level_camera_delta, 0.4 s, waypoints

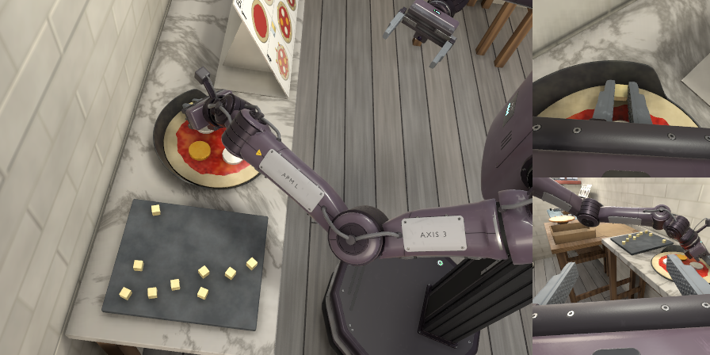R 385 691 785, -58 7 -81, -82 -10 57, 110. L -96 874 735, -49 63 60, 78 0 63, 15. Base. Camera 905, 8 85 53, 100 -9 0

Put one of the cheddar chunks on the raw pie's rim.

R500500500500500500500 L500504500500500500515 B500500500
